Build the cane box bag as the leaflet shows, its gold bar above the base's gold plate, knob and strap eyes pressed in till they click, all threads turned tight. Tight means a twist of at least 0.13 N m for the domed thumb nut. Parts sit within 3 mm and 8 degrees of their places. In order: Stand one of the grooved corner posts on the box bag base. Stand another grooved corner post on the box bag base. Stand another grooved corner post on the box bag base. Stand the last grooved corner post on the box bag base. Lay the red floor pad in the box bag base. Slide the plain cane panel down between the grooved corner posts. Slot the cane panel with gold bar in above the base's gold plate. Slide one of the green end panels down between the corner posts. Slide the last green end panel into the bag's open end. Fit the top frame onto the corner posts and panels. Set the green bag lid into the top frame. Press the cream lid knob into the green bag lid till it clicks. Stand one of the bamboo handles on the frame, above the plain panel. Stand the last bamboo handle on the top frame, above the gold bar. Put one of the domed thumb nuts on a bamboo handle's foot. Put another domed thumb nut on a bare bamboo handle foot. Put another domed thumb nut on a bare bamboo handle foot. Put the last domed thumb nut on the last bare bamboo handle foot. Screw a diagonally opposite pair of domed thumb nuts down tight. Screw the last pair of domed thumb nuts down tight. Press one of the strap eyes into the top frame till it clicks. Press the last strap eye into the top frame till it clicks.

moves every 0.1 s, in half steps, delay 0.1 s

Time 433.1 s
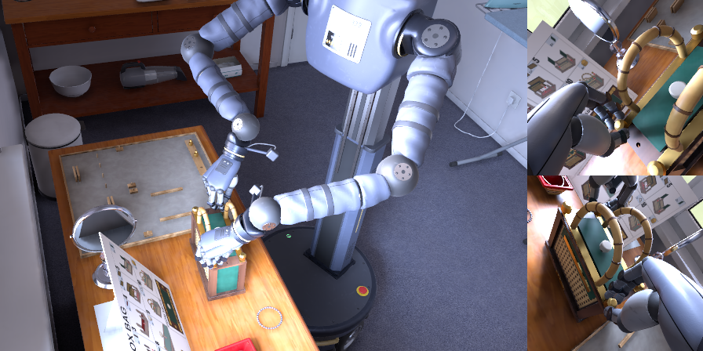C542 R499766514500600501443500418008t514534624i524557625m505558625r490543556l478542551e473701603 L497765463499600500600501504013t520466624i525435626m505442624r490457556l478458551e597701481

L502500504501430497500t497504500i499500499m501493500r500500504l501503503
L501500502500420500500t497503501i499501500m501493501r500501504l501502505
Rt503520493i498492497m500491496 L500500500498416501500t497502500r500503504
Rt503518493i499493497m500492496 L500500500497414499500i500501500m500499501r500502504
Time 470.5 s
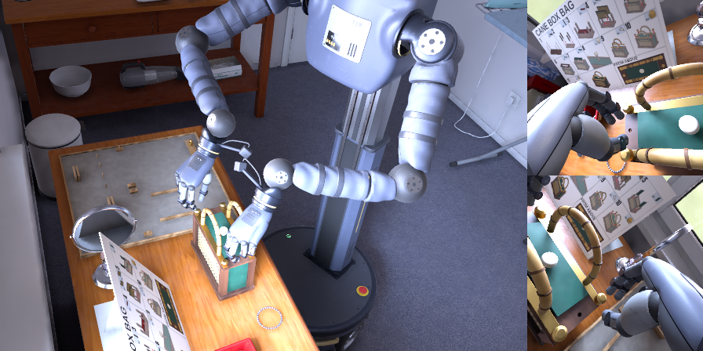C542 R482760509500600500442500419021t515529624i524564625m506565625r490540566l478539560e469694604 L513760469500600500560500580021t515471624i524436625m506435626r490460566l478461560e610717493

R508498488500462500500 L539498520500474500500
R507498491500472500500 L530498513500482500500
R502498495 L513500505499492498500
hold
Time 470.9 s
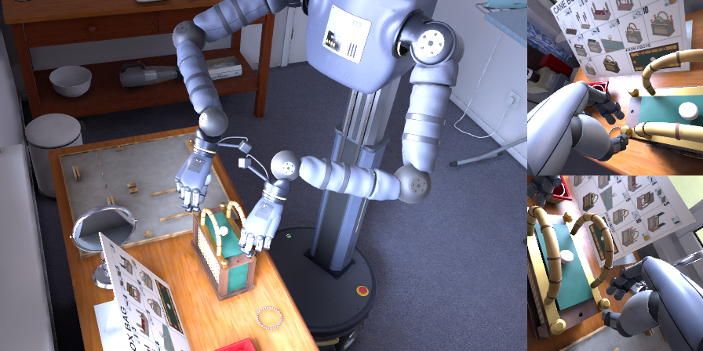C542 R483760506500600500462500407021t515529624i524564625m506565625r490540566l478539560e467692604 L520759473499600500547500588021t515471624i524436625m506435626r490460566l478461560e613719494

R500500500500500500500
hold
R500502500 L500502500
R500506500 L500506500
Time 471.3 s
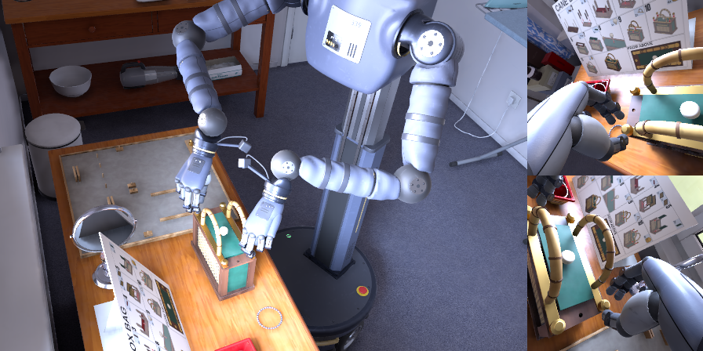C542 R483760506500600500462500407021t515529624i524564625m506565625r490540566l478539560e467692604 L520760473500600500547500588021t515471624i524436625m506435626r490460566l478461560e612719494

R501512502 L500512500
R501516502 L501516502
R500518500 L501516502
R500516500 L500516500
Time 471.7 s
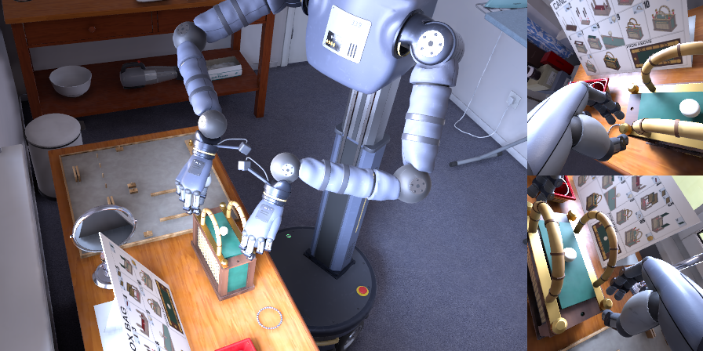C542 R483762506500600500462500407021t515529624i524564625m506565625r490540566l478539560e468694604 L520762473500600500547500588021t515471624i524436625m506435626r490460566l478461560e613719495

R500512500 L500514500
R500508500 L500510500
R500506500
hold
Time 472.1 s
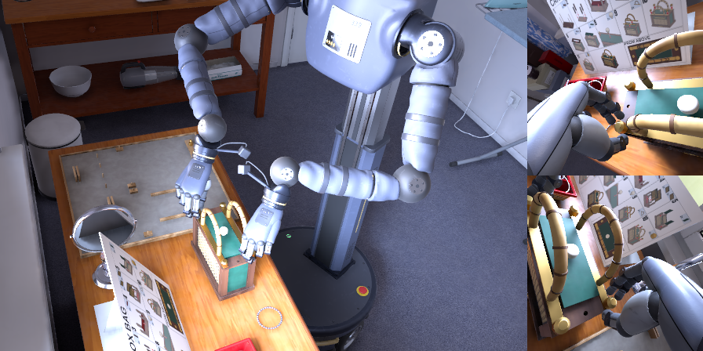C542 R483765506500600500462500407021t515529624i524564625m506565625r490540566l478539560e469695603 L520765473500600500547500588021t515471624i524436625m506435626r490460566l478461560e613720496

hold
Rm500499500 Li500501500m500501500
R500500500500498500500t500504500i500496500m500495500 Lt500495500i500505500m500506500
Rm500495500 L500500500501498502500
R500498500t500504500i500496500m500495500 Lt500495500i500505500m500506500
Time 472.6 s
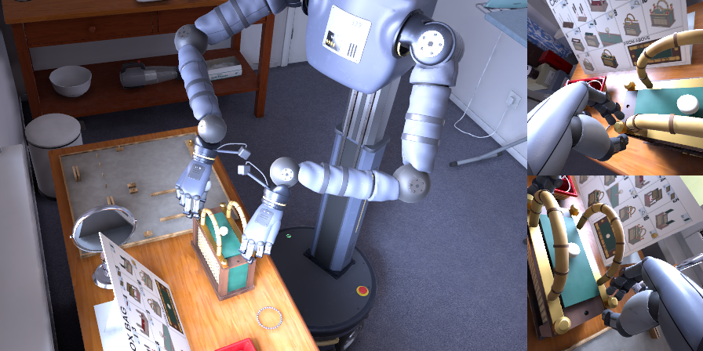C542 R483765506500600500463500407017t515530624i524562625m506562626r490540566l478539560e469694603 L520765473500600500547500589015t515469624i524439625m506438626r490460566l478461560e613720496

Rt500504500i500496500m500494499 L498500501500500500500t500501500i499505500m500506500
Rt500504500i500496500m500499499 Lt500501500i499500500m500506500
R501500502500504500500t500499500i500499500m500498499e497496499 L501500502500508500500t500496499i499502499m500501499
R501500502500522500500t500504498i499499499m500496498r500500499l501500499 L501500502500544500500t501490498i499503499m500501498r500500498l501499499
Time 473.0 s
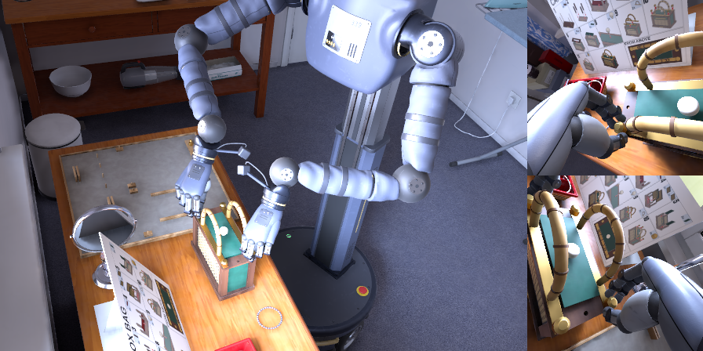C542 R483765506500600500463500407011t515533625i524559626m506560626r490540566l478539560e469694603 L519765473500600500547500588012t515469625i524441626m506443627r490460566l478461560e613720495

R501500502500544500500t501508498i499497499m500494498r500500497l501500497 L501500502500582500500t501489497i500505498m500503497r500500497l501499497
R502500499500566500500t501508498 L502500499500594500500e549448438
R502500499500584500500i499496499r500500497l500500497 L502500499503590501500t501491497i499505498m500505498r500500497l501500497
R502500499500594500500t501508498r500500497e553538445 L502500499503588501500t501490497i498506498r500500497
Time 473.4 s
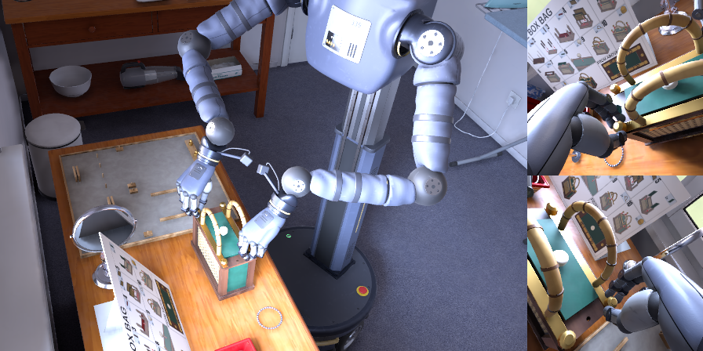C542 R483765506500600500431501428010t515534624i524559625m507559626r490540563l479539557e475701598 L520765473501600500587500549009t515466624i524441625m506442625r490460563l479460557e622710484

R502500499501596502500t502510497i499495498m499494497r500500497l501500498 L502500499501586502500m500506498l500500498
R502500499501594502500r500500497l501501498 L502500499500582500500r500499497l500500498
R502498499501592502500m500494498r500500497l500501498e560520431 L502500499500578500500l500499498
R502498499501574502500i499496499l500500498 L502498499503562501500e474474481
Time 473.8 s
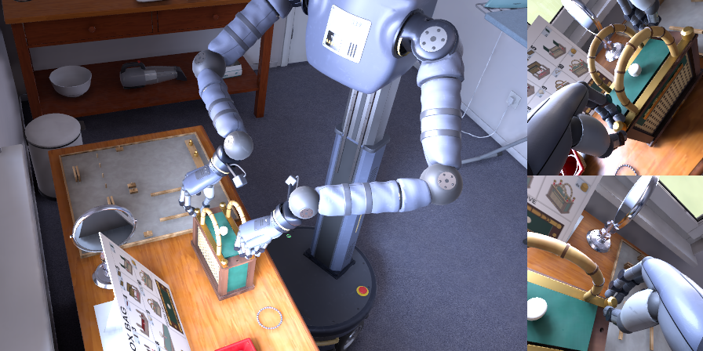C542 R483765506500600500400500491009t515534624i524558625m506558625r490540560l479540554e488707585 L520765473501600499599499488009t515466624i524441625m506442625r490459559l479460554e619700475

R502498499501538502500r500501498l500500498 L502498499503532501500t500490497r500499498l500499498
hold
Rt501508498i499496499m499495498r499501498l500501499 L501498502500502500500
R501500502t501506498i499497499m499496498r499501499l500501499 Lr500499498l500499499
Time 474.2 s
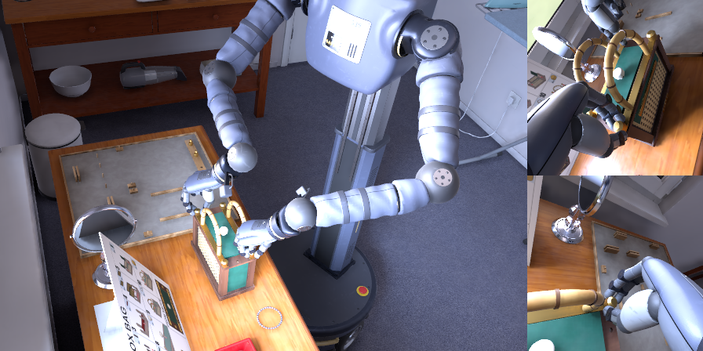C542 R483765506500600500401500516009t515534624i524559625m507558626r490541557l479540552e491708581 L520765473500600500595500468009t515466624i524441625m506443626r490458557l478459552e617698474

Rm500496498
Rt500504499i500498499m500498499 Lt500494498i500504499m500503498r500499500
Rt500501500i501500500m501500500l500499500 Lt500499500i500501500m500501500r500501501l500501501
R500498500500480500500t500499500i500501500m500501500r500499500 L503500501500484500500t500501500i500499500m500499500e511510506
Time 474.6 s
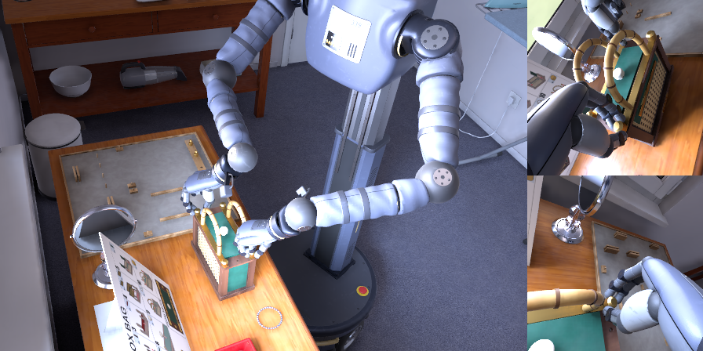C542 R483765506499600500401499516011t515534624i524559625m506559626r490542557l478541551e491708581 L520765473500600500595500468010t515466624i524440626m506442626r490458557l478458551e617698474

R500500500500444500500t500498500i500503500m500503500 L502500504499452498500t500503500i499497500m500497500e526536526
R500500500499414498500t500496500i499504500m500504500 L502500504499426498500t500504500i499496500m500496500e532564549
R499498503499402498500t500496500i500504500m500504500 L501500502500414500500i500496500m500497500e523568560
R499498503500400500500t500498500i500503500m500504500r500500501l501500501 L500500500498412501500t500501500m500498500
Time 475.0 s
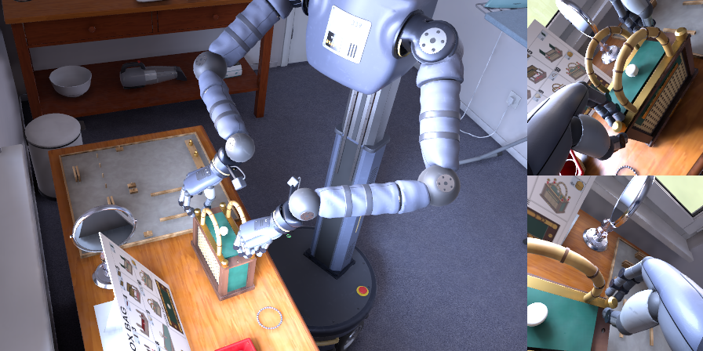C542 R483765506500600500408500461019t515530624i524563625m506563626r490541557l478540551e480704592 L520765473501600501599499515018t515470624i523437625m506437626r490459557l478459552e623709483

R498500501500404500500m500502500r500500502l501498502 L497498499498410501500
R500500500499410498500r500500505l501499505e451458549 L497500499497408499500
R500498500499426498500 L499500498499404498500m500498500r500500502l501500502
R498498501499446498500l500500503 L500500500499410498500t500501500l500500503
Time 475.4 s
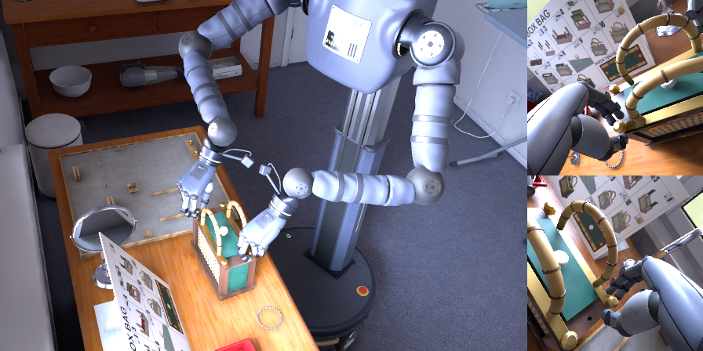C542 R483765506499600501451500413021t515529624i524565625m506565626r490540561l479539556e470696602 L520765473500600501567499574019t515470624i524435626m506436626r490459558l478459553e617720496

R497500499499472498500r500500502l500500502 L501500502497444499500r500501506l501501503
R497498499r500500502 Lr500501504
Rr500500502l501500502 Ll500500502
Rr500500502 Lr500500502l500500502
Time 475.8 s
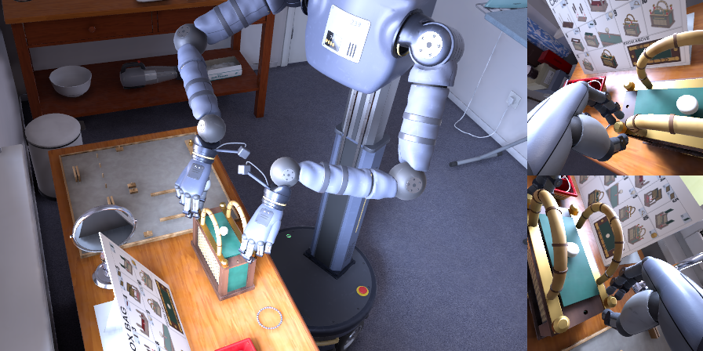C542 R483765506500600500462500407021t515529624i524565625m506565626r490541564l479539558e469694604 L520765473500600500547500588021t515471624i524435626m506435626r490460563l478460556e613723501

Rr500500502 Lr500500502
Rl500500501 Lr500500502l500500502
L496500502r500500502
L496500502
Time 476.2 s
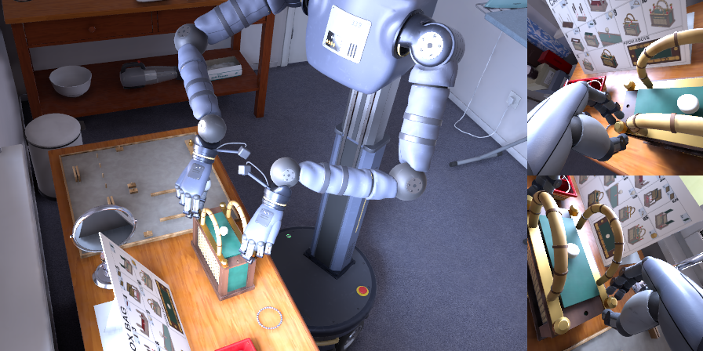C542 R483765506500600500462500407021t515529624i524565625m506565626r490541566l479539559e469694604 L520765473500600500547500588021t515471624i524435626m506435626r490460565l478460558e612723501

Ll501501501
hold
hold
Ri500499500m500498500 Li500502500m500502499
R500500500500498500500t500504500i500495500m500494500 L501500502500498500500t500496500i500506500m500506499
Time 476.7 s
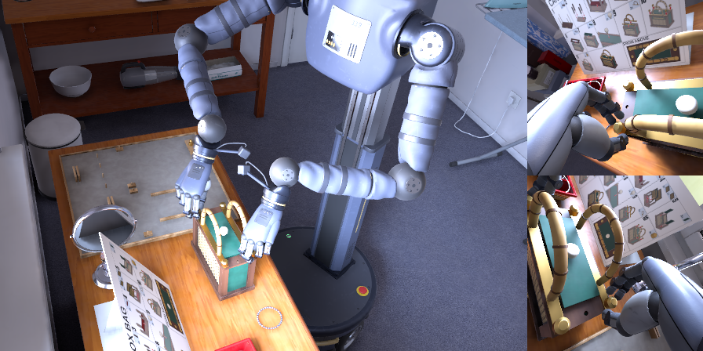C542 R483765506500600500462500407021t515529624i524565625m506565626r490541566l479539560e469694604 L519765473500600500547500588021t515471624i524435626m506435626r490460566l479461559e612723501

R500500500500496500500
R500500500t500504500i500495500m500494500 Lt500496500i500506500m500505500
Rt500504500i500495500 Lt500496500i500506500m500499500
Rt500501500i499499500m500498499 Lt500498499i499502499m500501499
